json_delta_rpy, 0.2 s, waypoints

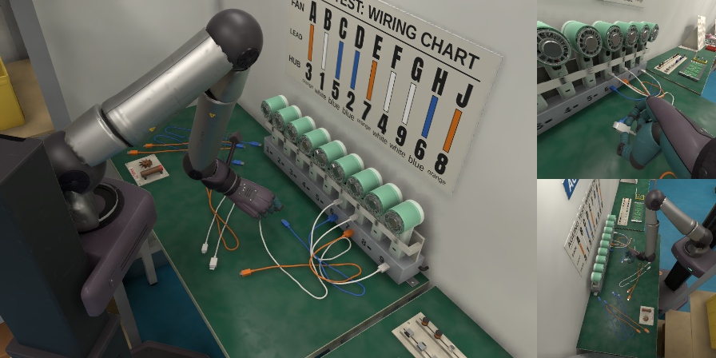R 371 -278 67, 47 -16 -87, -32 -95 0, 4, tips 18 32 107, 18 59 109, 6 45 63, -10 42 56, -22 41 51. Base. Camera -459 -472 901, 73 17 -66, 24 -97 1

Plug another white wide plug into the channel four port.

{"arm": {"position": {"x": 36.9, "y": -3.1, "z": -6.6}, "rotation": {"roll": -1.3, "pitch": -4.3, "yaw": -17.2}, "grip": 0.00, "thumb": {"thumb_x": 2.2, "thumb_y": 17.6, "thumb_z": -10.4}, "index": {"index_x": 3.9, "index_y": -18.0, "index_z": -11.6}, "middle": {"middle_x": 0.0, "middle_y": -0.5, "middle_z": 0.6}, "ring": {"ring_x": 0.2, "ring_y": -0.1, "ring_z": 0.1}, "little": {"little_x": 0.7, "little_y": -0.6, "little_z": 0.4}}, "base": {"forward": 0.1, "left": -0.1, "turn_left": 0.0}}
